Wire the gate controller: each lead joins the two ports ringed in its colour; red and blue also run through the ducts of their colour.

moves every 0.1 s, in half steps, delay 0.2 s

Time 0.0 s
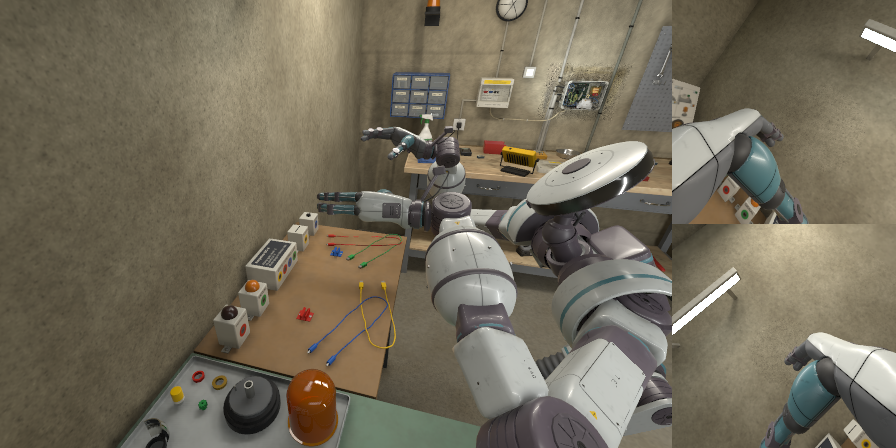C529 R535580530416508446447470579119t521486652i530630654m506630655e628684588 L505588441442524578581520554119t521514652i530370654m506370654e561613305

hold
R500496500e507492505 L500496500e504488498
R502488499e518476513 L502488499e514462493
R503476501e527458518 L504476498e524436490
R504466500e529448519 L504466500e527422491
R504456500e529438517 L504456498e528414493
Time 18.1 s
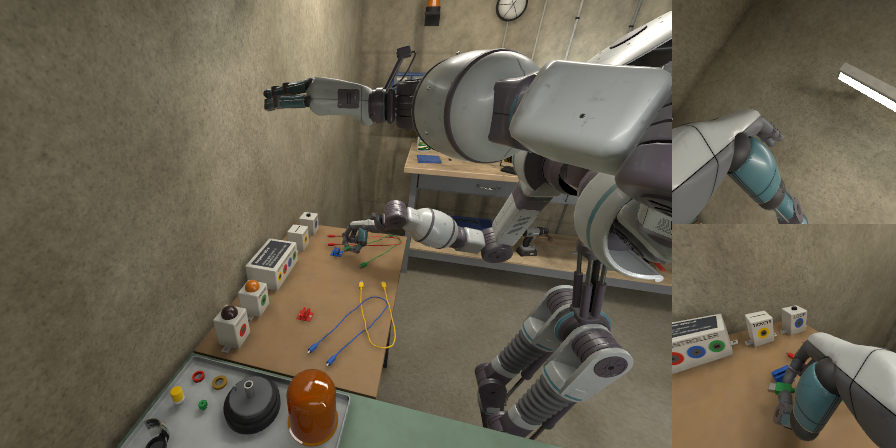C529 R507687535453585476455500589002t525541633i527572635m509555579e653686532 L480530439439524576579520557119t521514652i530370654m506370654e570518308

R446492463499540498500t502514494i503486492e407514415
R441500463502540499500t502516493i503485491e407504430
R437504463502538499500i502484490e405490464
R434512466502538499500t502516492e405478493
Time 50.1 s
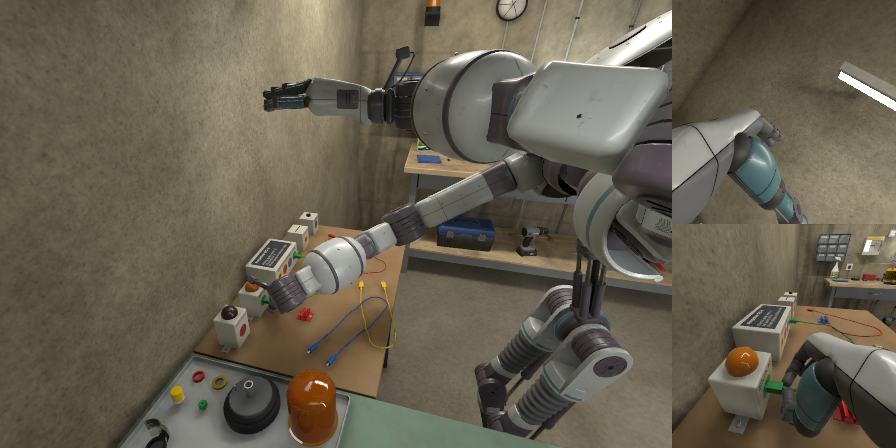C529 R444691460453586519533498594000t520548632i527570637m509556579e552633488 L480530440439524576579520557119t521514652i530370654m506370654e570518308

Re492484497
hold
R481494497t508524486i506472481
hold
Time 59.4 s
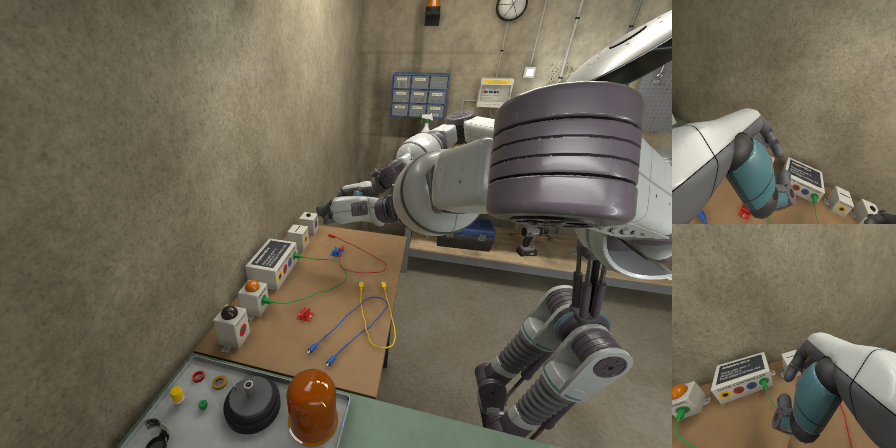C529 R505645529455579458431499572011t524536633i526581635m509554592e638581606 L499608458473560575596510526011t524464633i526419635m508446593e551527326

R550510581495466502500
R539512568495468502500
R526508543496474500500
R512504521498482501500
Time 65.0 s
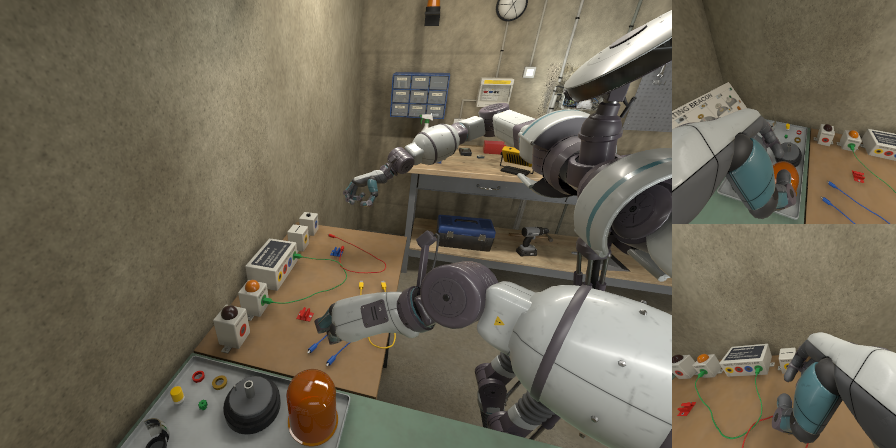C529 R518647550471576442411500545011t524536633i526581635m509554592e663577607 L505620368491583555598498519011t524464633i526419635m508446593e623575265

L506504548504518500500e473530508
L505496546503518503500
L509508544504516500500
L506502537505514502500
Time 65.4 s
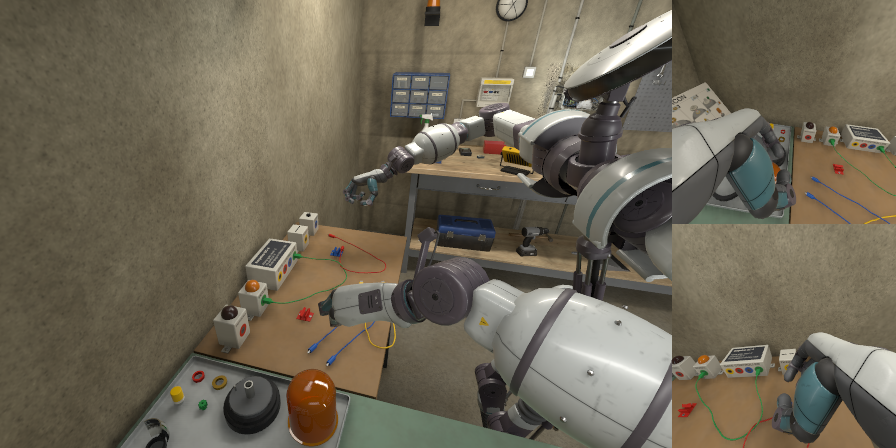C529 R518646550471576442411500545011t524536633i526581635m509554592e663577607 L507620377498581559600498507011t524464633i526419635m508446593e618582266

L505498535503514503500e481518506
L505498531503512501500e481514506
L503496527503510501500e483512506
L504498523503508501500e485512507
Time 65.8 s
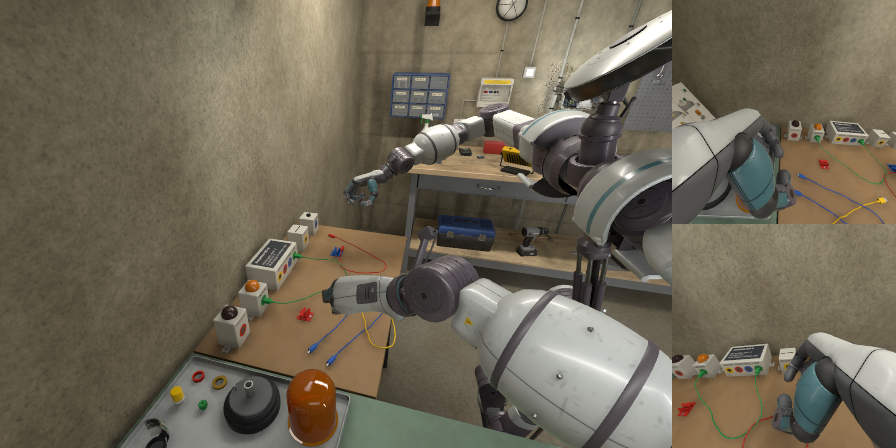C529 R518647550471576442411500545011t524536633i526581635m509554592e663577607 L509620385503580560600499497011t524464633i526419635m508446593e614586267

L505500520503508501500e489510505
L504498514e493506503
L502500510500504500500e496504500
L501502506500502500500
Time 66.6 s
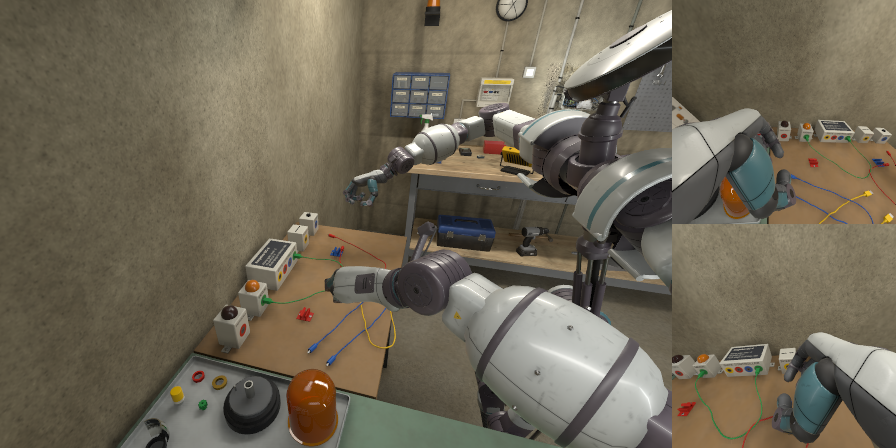C529 R518647550471576442411500545011t524536633i526581635m509554592e663577607 L510620390506579561600500491011t524464633i526419635m508446593e611589268

hold
hold
L499502498
hold
L499500498
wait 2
L501512517
L502524539498498501500
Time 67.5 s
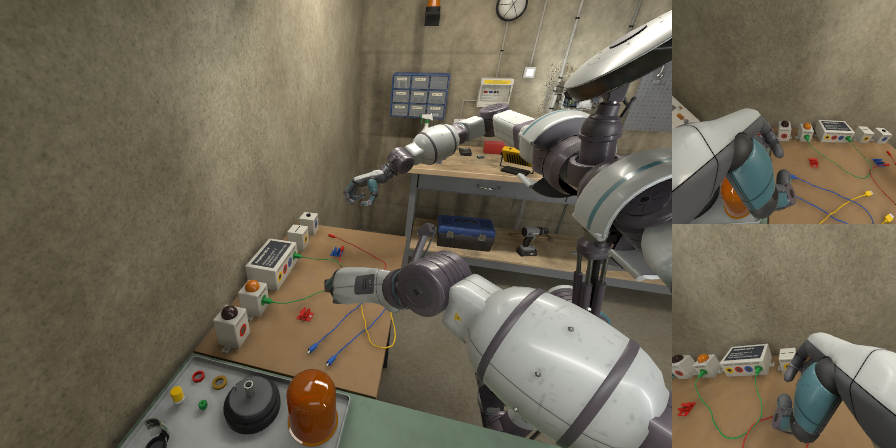C529 R518647550471576442411500545011t524536633i526581635m509554592e663577607 L510620389506579561600500491011t524464633i526419635m508446593e611589268

L505542566496498500500
L507550583496498500500
L508560595496498502500
L508562595496498502500
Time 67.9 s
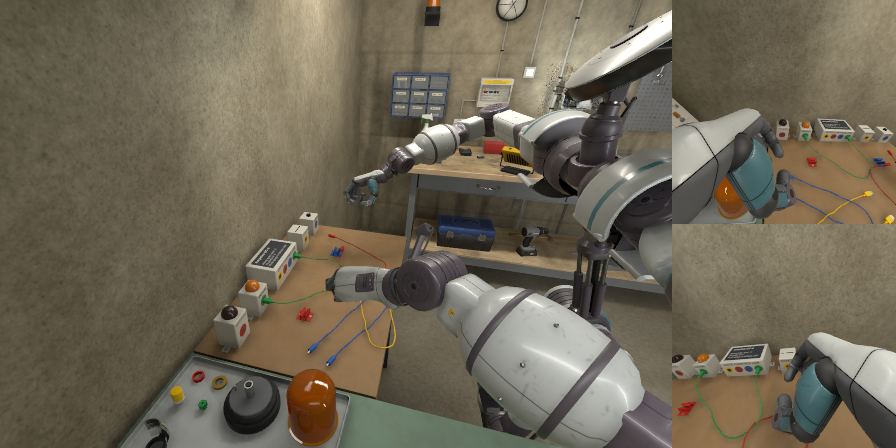C529 R518646549471576442411500545011t524536633i526581635m509554592e663577607 L510626398505580560600500492011t524464633i526419635m508446593e603599273

L509562597
L508564595498498501500
L508566595498498501500e446584570
L510566594496498502500
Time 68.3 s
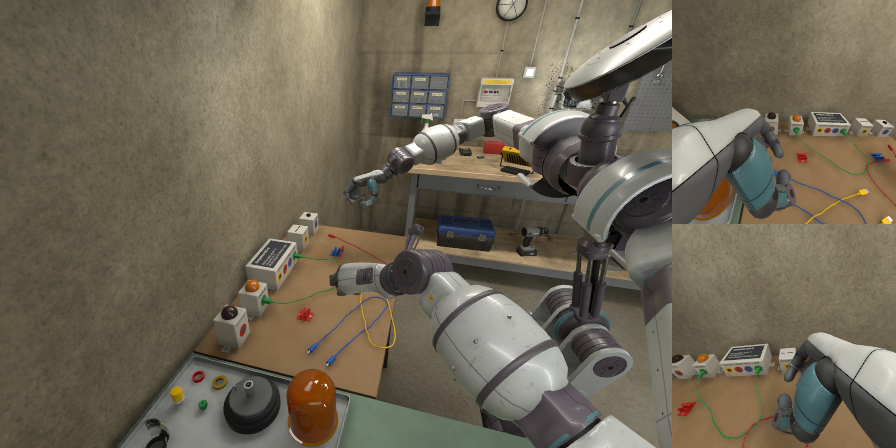C529 R518647550471577442411500545011t524536633i526581635m509554592e663577607 L512638418504581559600500493011t524464633i526419635m508446593e590619286

L510564594
L510566594497498499500
L507568593497498499500
L507568593e473570585
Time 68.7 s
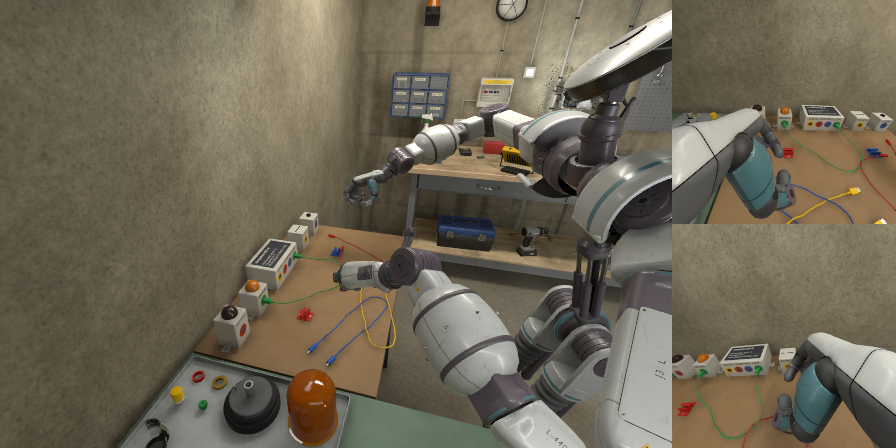C529 R518647550471577442411500545011t524536633i526581635m509554592e663577607 L513652437503582557600500494011t524464633i526419635m508446593e581635301

L508570591498498501500e481566583
L510570590496498502500e485564584
L509574588e492562585
L508574586496498502500e496558583
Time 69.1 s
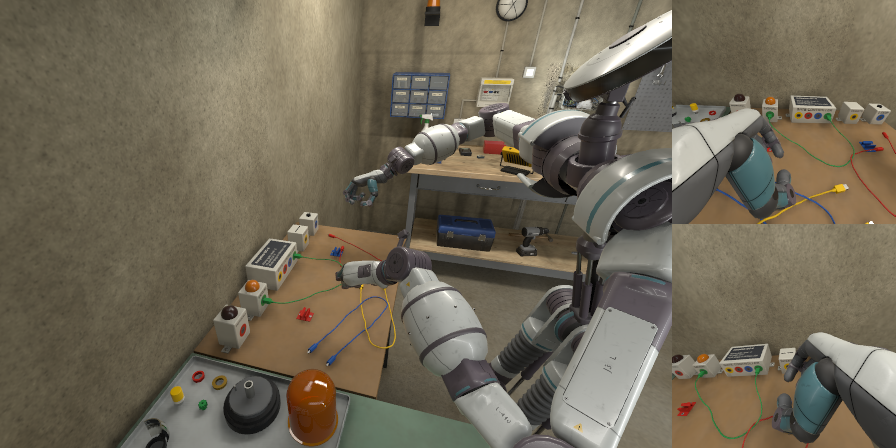C529 R518646550471577442411500545011t524536633i526581635m509554592e663577607 L515666456503583556600499495011t524464633i526419635m508446593e577649319

L508576580e502554578
L508576571498498501500e505548570
L505562550498498501500e508536551
L503544531498498501500e509522533
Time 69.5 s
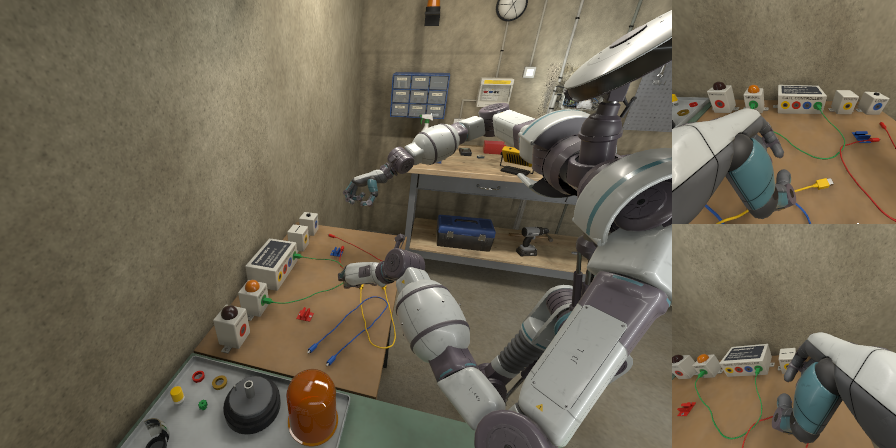C529 R518647550471577442411500545011t524536633i526581635m509554592e663577607 L516681473503584554600500496011t524464633i526419635m508446593e576660335

L502524514
hold
L500502500
hold
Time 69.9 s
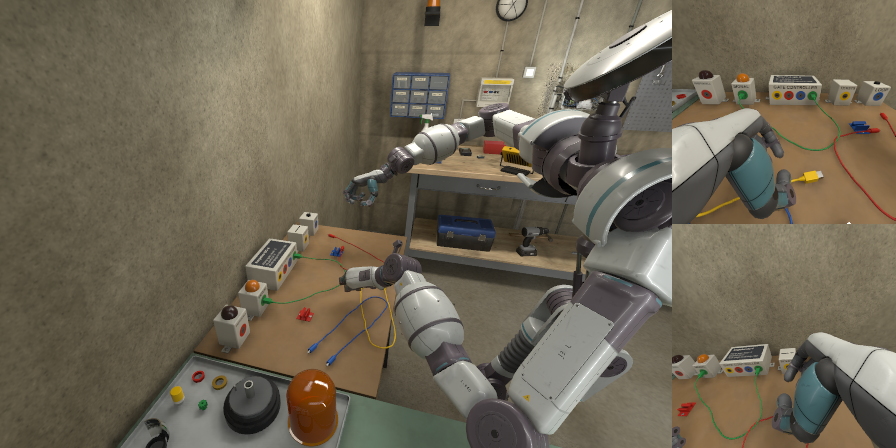C529 R518646550471576442411500545011t524536633i526581635m509554592e663577607 L517689479502585553600500497011t524464633i526419635m508446593e578663339

hold
L502508514
L507518530500498500500
L510528546500496500500
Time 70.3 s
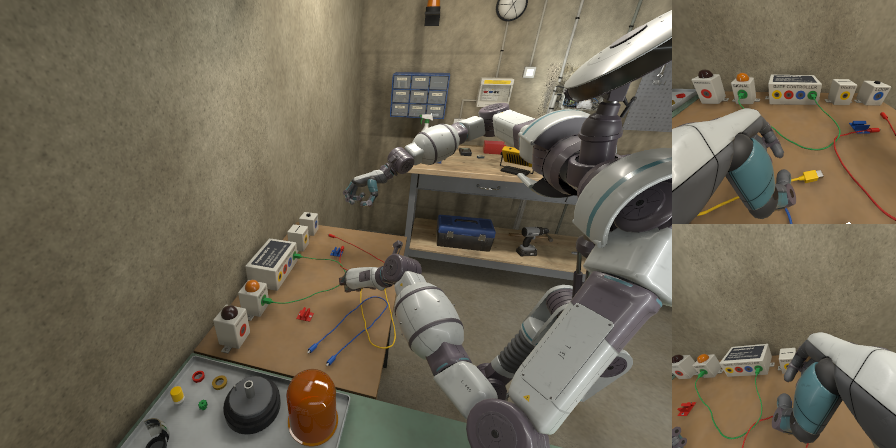C529 R518647549471576442411500545011t524536633i526581635m509554592e663577607 L517690479502585553600500497011t524464633i526419635m508446593e578663340

L510532551e505526550
L510532546e505520544
L508532532500498500500e506516532
L505528515e510512517
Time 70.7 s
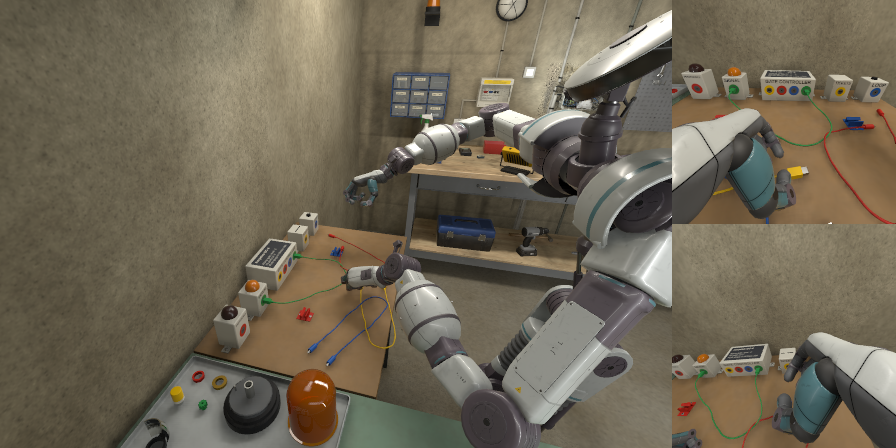C529 R518647550471576442411500545011t524536633i526581635m509554592e663577607 L519696489501585553600500499011t524464633i526419635m508446593e579668349

L502528505e510508507
L500516500e505504502
Le502502499
hold
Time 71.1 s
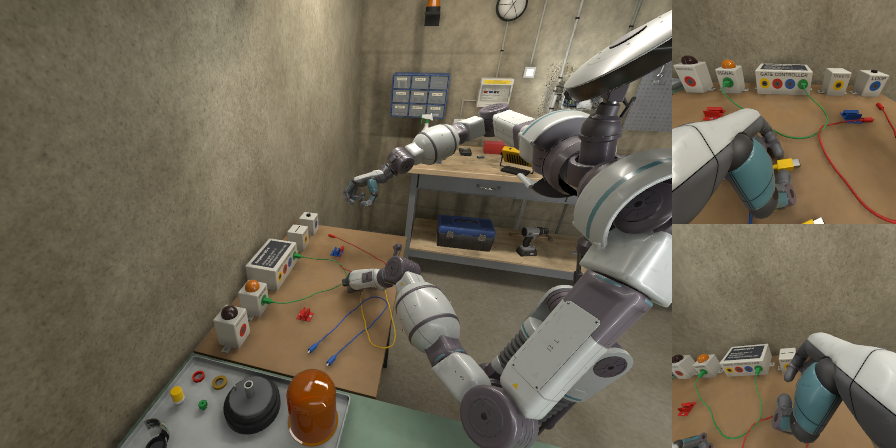C529 R518646549471576442411500545011t524536633i526581635m509554592e663577607 L519701491501585553600500499011t524464633i526419635m508446593e580670352

hold
Lt499499500i500501500
Lt499496500i500505500
hold
Li500505500
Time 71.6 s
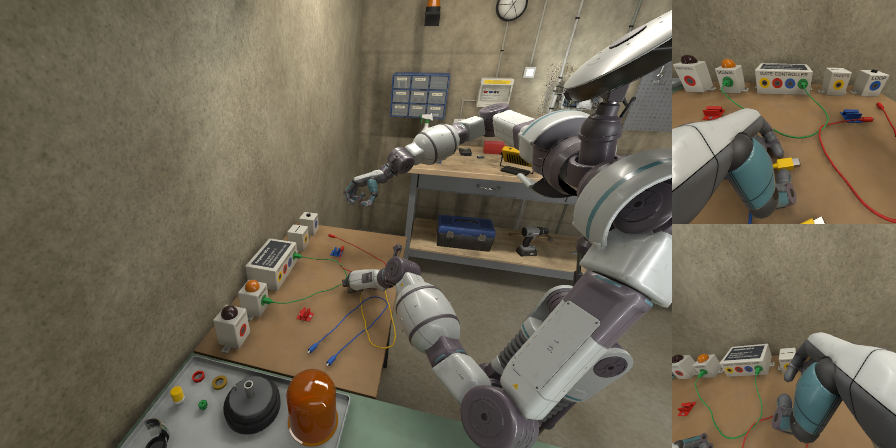C529 R518647550471576442411500545011t524536633i526581635m509554592e663577607 L520701491501585553600500499009t525463633i526421635m508446593e580670352

Li501505500
Lt500498500i501505500
Lt500501500i500500501
Lt500496498i500505497m500500498
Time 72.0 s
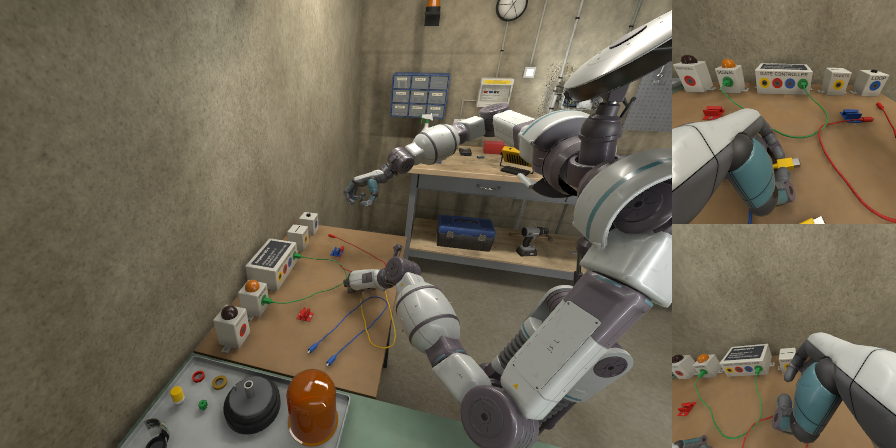C529 R518647550471576442411500545011t524536633i526581635m509554592e663577607 L520701491501585553600500499004t525460633i527426636m508446593e580670352

Lt501489495i502511494m500501496
Lt501484492i503515491
Lt501488495i502511494m500500496
Lt501491497i502509496m500500496
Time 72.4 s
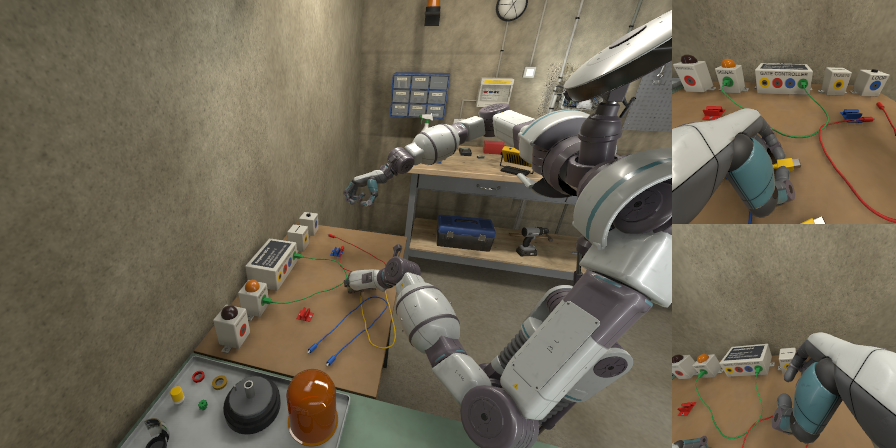C529 R518647550471576442411500545011t524536633i526581635m509554592e663577607 L519701491501585553600500499002t525459632i527428635m508446590e580670352

L500498500t500493498i501507497m500500496
L501488506500498500500m500500496
L504476518m500500496
L514468546501494502500e492508550
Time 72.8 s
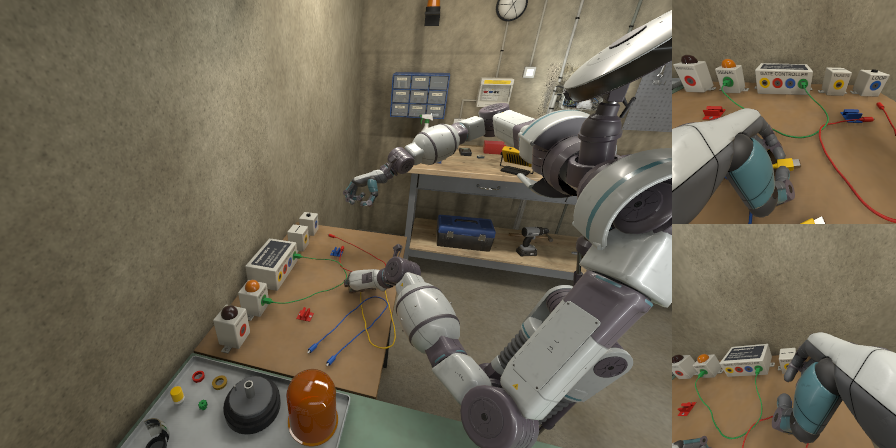C529 R518647549471576442411500545011t524536633i526581635m509554592e663577607 L519701491500585553600500500002t524459632i527427635m509446585e580670352

L524468573498490501500t501493498m500500496e497516580
L526470587498478501500t501492497i501508496m500499497e505524612
L517468587500466500500e514526628
L501472570500460500500t502491496i502510495m500498498
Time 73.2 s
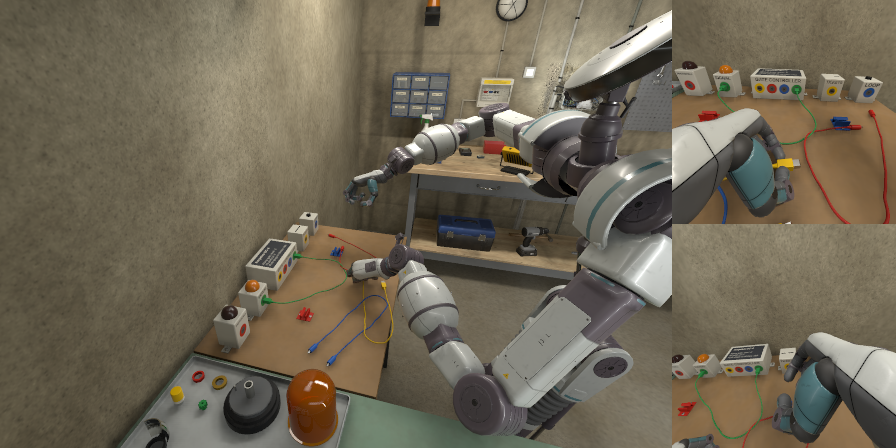C529 R518646549471576442411500545011t524536633i526581635m509554592e663577607 L523694503496585553600500508002t524459632i527427635m509446580e580673366

L484474547498458501500t502489496i503512494
L466480522498458501500t502487495i503513493
L451486504498458501500t502485494i503515492e502496572
L438490489498458501500t502484492i502516490e494492555
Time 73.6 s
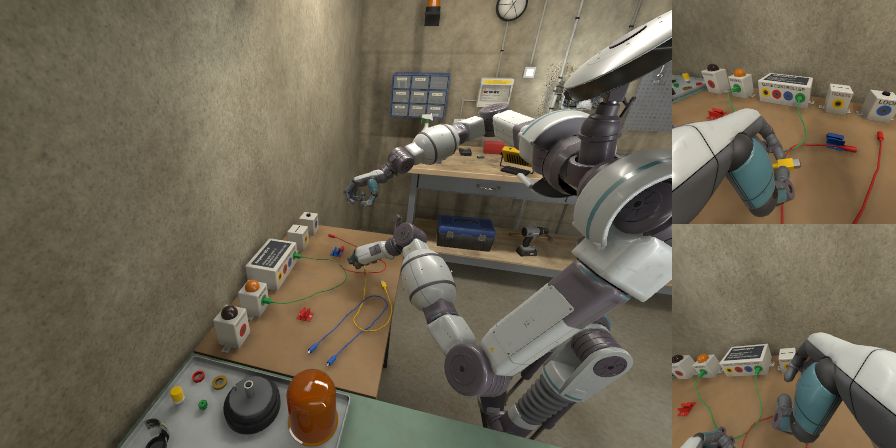C529 R518647550471576442411500545011t524536633i526581635m509554592e663577607 L520689514482585550594500535002t525458632i528428635m509444578e583676388

L428492478500460500500e490488546
L421498466500460500500t502483492i500518490e490488537
L412500456499458503500e479482531
L410502451498458501500e455466518
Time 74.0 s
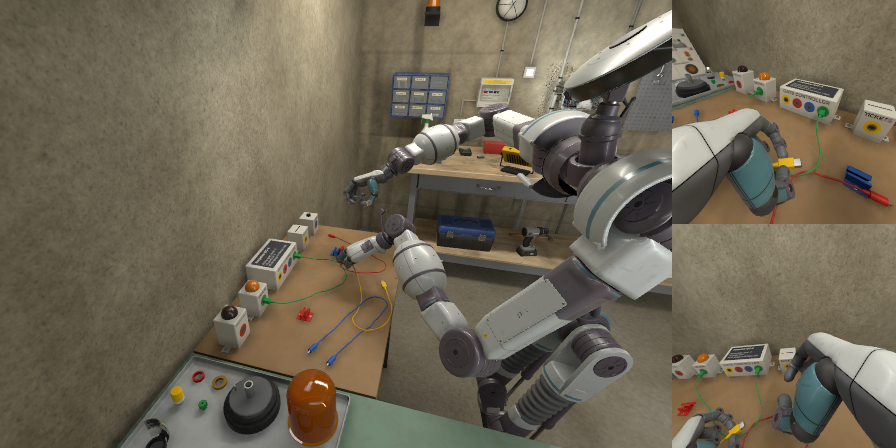C529 R518646550471576442411500545011t524536633i526581635m509554592e663577607 L503687508467585542578499563002t525458633i527427636m509444578e581674398

L406506448498458501500e445460514
L404504449498458501500e437450511
L408510452498460501500e436446514
L410506457500460500500e428432515
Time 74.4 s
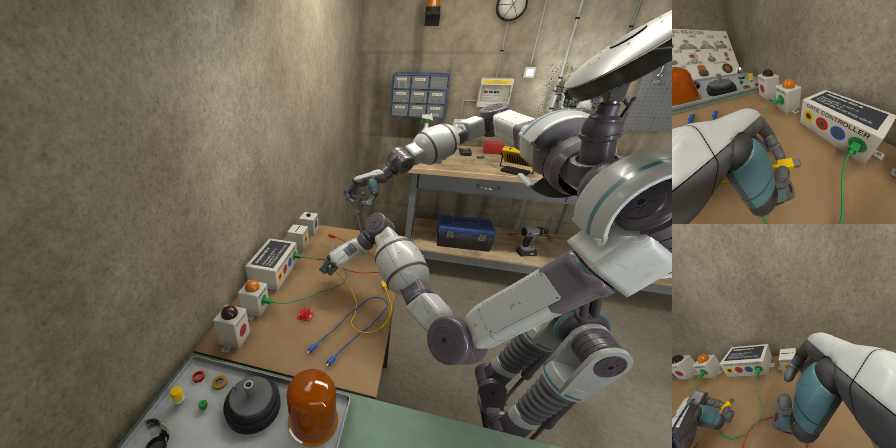C529 R518647550471577442411500545011t524536633i526581635m509554592e663577607 L486688499457585532559500581002t525458633i527428636m509444578e572667402

L415506464500460500500e427422522
L424508473499460498500e433420537
L433506484499462498500e448426550
L453504493499470498500e465442549
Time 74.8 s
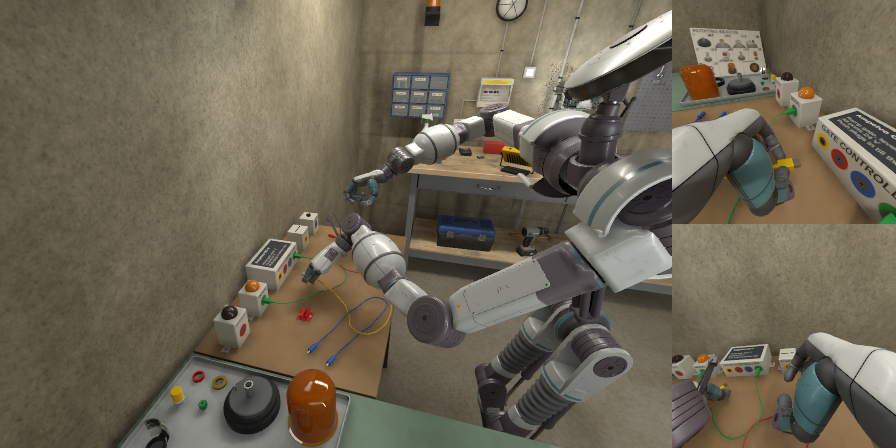C529 R518647549471577442411500545011t524536633i526581635m509554592e663577607 L468690491450584519534500594002t525458633i527428636m509444578e558652406

L471502500500480500500e481458540
L487500499500490500500e488474521
L496498500e490484507
Lt502484492i503516490e493494499
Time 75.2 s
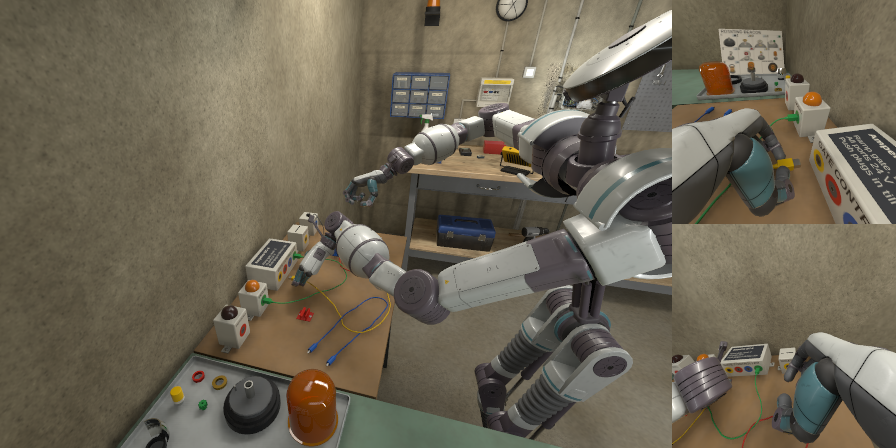C529 R518646550471576442411500545011t524536633i526581635m509554592e663577607 L461690490448585510518500598002t525458633i527428636m509444578e552643414

Lt502488495i503513493m500500499
Lt502492497i502509496
Li502509495
Lt501492497
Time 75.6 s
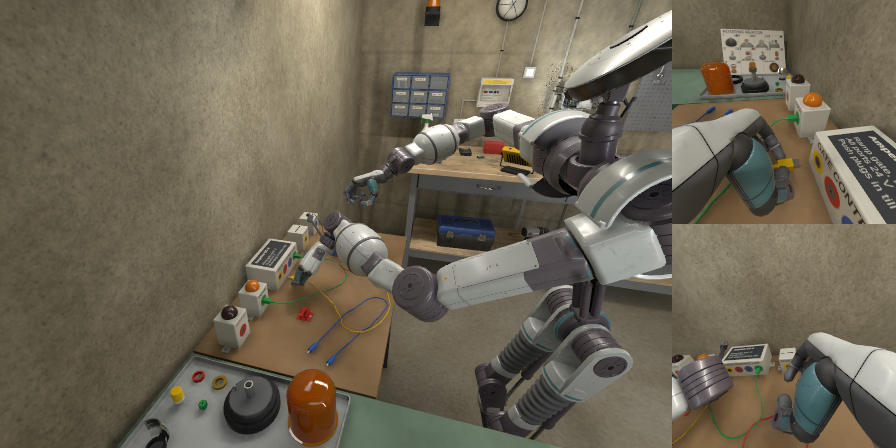C529 R518647549471576442411500545011t524536633i526581635m509554592e663577607 L461691489448585510518499598002t525458633i527428636m509444578e552642414

L498500501m500500501
L488502503501500502500e490486502
L479504507503500503500e482474504
L474502510503502503500t501491496i501510495e483472506
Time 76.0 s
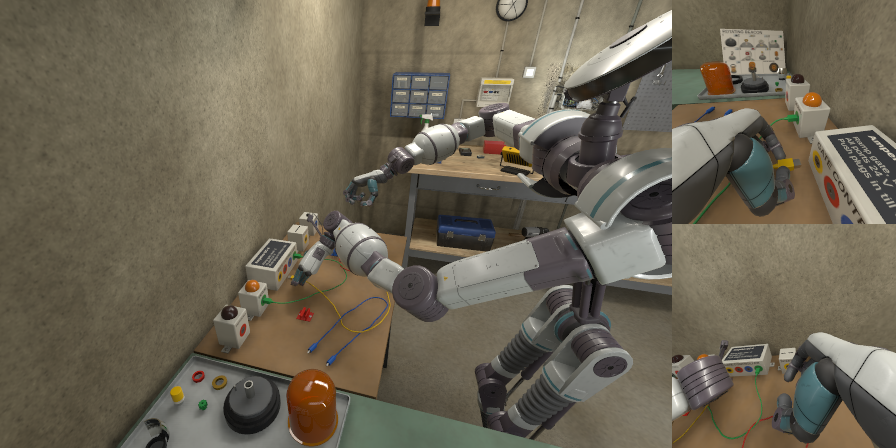C529 R518647550471576442411500545011t524536633i526581635m509554592e663577607 L460691490447584510518499598002t525459633i527428636m509444578e551641414

L475502509503502503500t502489495i502511494e487478506
L485502505t502487494i503513493e490482502
L494500501503500501500t502491496i502510495e490486498
Lt501492497i501509495
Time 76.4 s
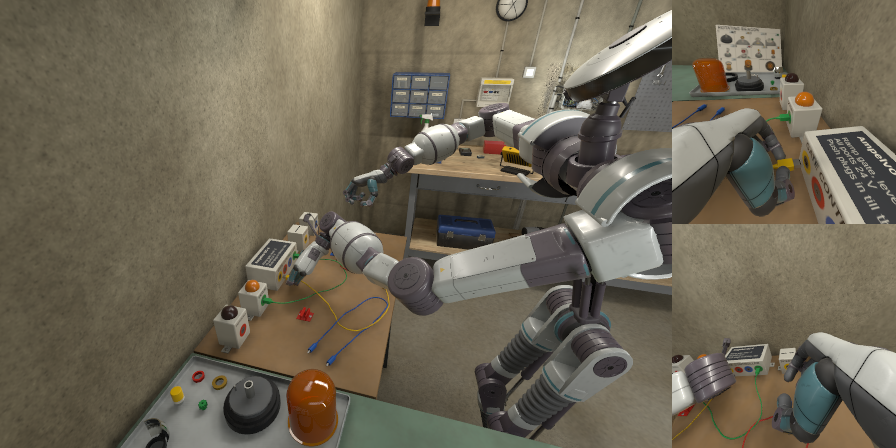C529 R518647550471576442411500545011t524536633i526581635m509554592e663577607 L455692491446583512519498598002t525458633i527428636m508444578e548636415

hold
hold
hold
L495500502
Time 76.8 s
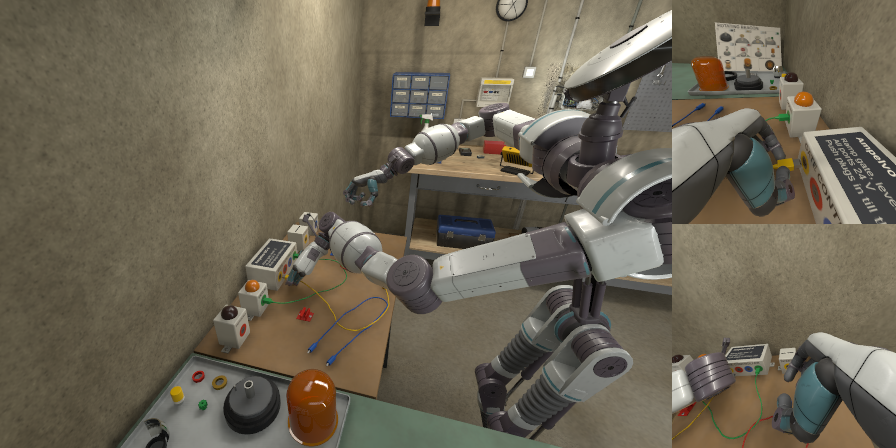C529 R518647550471576442411500545011t524536633i526581635m509554592e663577607 L455691491446583513519497598002t525459633i527428636m508444578e547635415

L488500503501498497500e492482510
L485498505e488474512
L485498505t502491496i502510495e489476509
L489502505i502509495e493482510
L490498502t502492497e494484507
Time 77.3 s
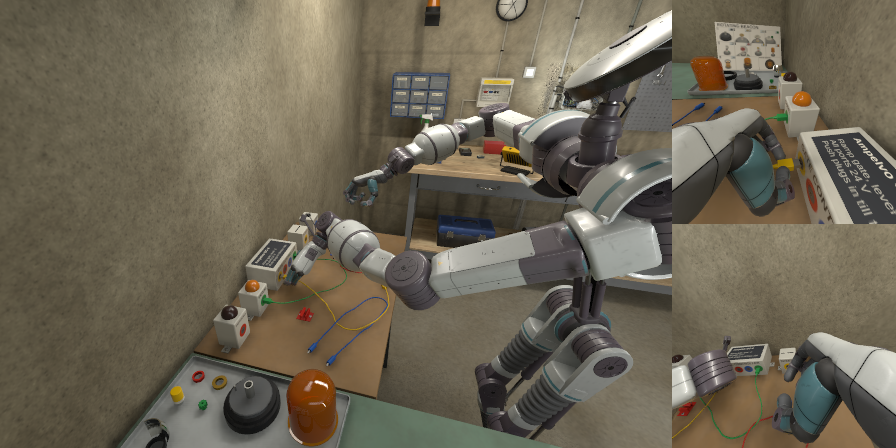C529 R518646550471576442411500545011t524536633i526581635m509554592e663577607 L453691492446583513518496598002t525459633i527428636m508444578e546632417

Lt502490496i502511494e495486504
Lt502488495i502512493
Lt503487494i503514492
Lt503485493i503515491
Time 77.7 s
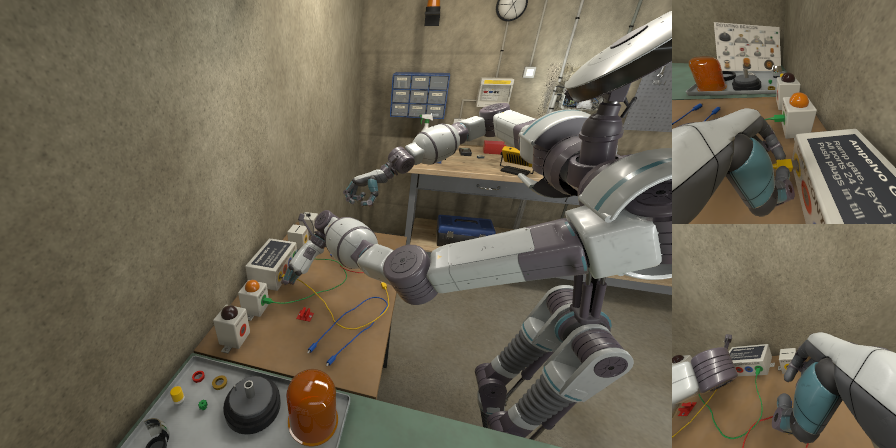C529 R518646549471576442411500545011t524536633i526581635m509554592e663577607 L452690492446583513518497598002t524459633i527428636m508444578e545629418

L496502502t503483492i503517490
Li503518490
hold
L494504505i500518489
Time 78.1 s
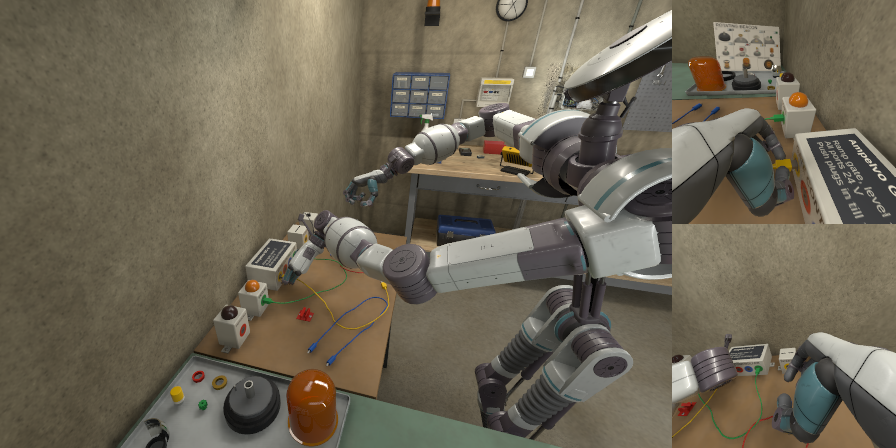C529 R518646549471576442411500545011t524536633i526581635m509554592e663577607 L452691492446583513518497598002t524458633i530428636m508444578e545629418

L491504504e498488510
L491504504e497488508
hold
hold
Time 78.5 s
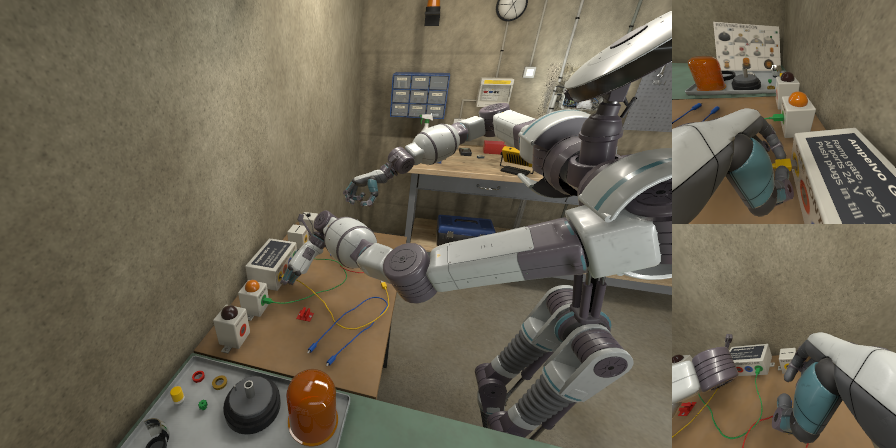C529 R518646549471576442411500545011t524536633i526581635m509554592e663577607 L451691492446583513518497598002t524458633i529428636m508444578e544628418

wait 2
Lt505483492
hold
L495502504t505479490i502522486
L489502505t506475487i503525483
